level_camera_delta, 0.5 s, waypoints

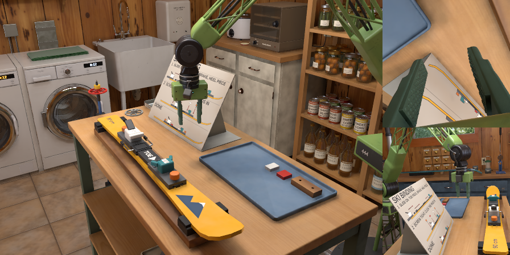R -15 485 1144, -1 100 0, -98 -1 -19, 51. Base. Camera 1487, -1 40 92, 100 2 0

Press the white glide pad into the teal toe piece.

R673553445500474499501 B500500500
